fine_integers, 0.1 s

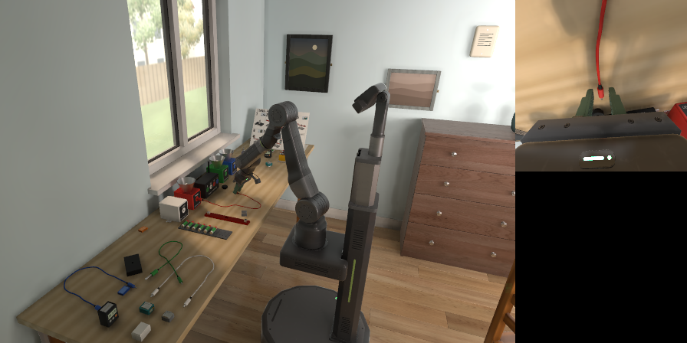R 518 -196 23, 41 -8 -91, 20 98 1, 28. Base. Camera -185 1348 870, 32 -86 -40, -93 -36 1
51756,-19566,2267,2777,26933,-541,2756,0,0,0

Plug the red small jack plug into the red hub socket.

52192,-19679,1556,2770,26923,-550,2756,0,0,1
